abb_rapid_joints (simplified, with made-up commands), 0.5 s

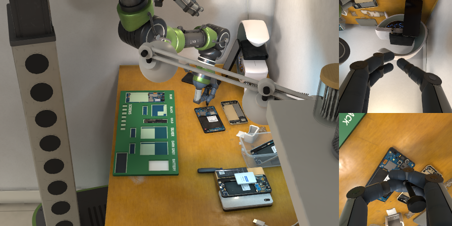R joints -30 9 63 -4 -104 -7, 409 -33 52, 11 9 -99, 79 60 14, 0, tips 0 4 125, 12 -2 128, -12 3 128. L joints -18 -31 128 -46 -57 -60, 439 165 302, 71 -29 -64, 35 94 -4, 4, tips 0 11 146, 12 -10 147, -12 -10 147. Torso joints 792. Base. Camera -116 -1398 1054, 23 78 -58, 96 -28 0
T_ROB_R: MoveAbsJ [-30.3,9.5,63.5,-3.6,-104.4,-6.6], v10, fine, tool0;
T_ROB_R: g_MoveTo 0.0;
T_ROB_R: Set_thumb [0.0,4.0,124.9];
T_ROB_R: Set_index [11.5,-1.8,128.4];
T_ROB_R: Set_middle [-11.5,3.2,127.8];
T_ROB_L: MoveAbsJ [-18.2,-31.2,128.2,-45.8,-56.7,-60.5], v10, fine, tool0;
T_ROB_L: g_MoveTo 4.2;
T_ROB_L: Set_thumb [0.0,10.9,145.7];
T_ROB_L: Set_index [11.5,-10.3,146.7];
T_ROB_L: Set_middle [-11.5,-10.3,146.5];
Set_torso [791.7];
Set_base [0.0,0.0,0.0];

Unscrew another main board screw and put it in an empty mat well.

T_ROB_R: MoveAbsJ [-26.7,6.9,66.9,29.0,-87.9,61.8], v300, fine, tool0;
T_ROB_R: Set_thumb [0.0,17.9,112.1];
T_ROB_R: Set_index [11.5,-16.7,118.5];
T_ROB_R: Set_middle [-11.5,-8.5,119.9];
T_ROB_L: g_MoveTo 4.6;
T_ROB_L: Set_thumb [0.0,11.7,146.2];
T_ROB_L: Set_index [11.5,-10.8,146.6];
T_ROB_L: Set_middle [-11.5,-10.4,146.5];
Set_base [-0.1,0.0,0.0];
